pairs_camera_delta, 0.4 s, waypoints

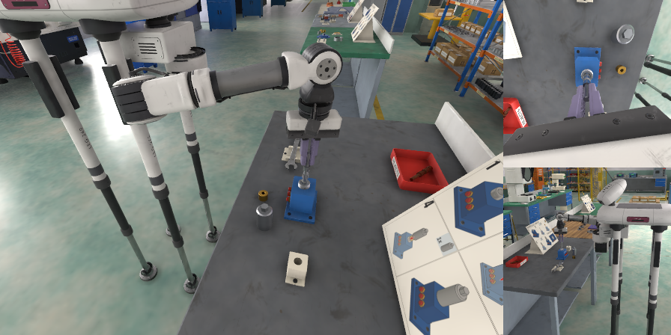R 136 -20 610, 3 79 61, -100 2 2, 9. Base. Camera 520, -3 -79 -61

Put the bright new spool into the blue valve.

position x=+1 y=+26 z=+20 grip=-9 | base forward=+0 left=+0 turn_left=+0.0
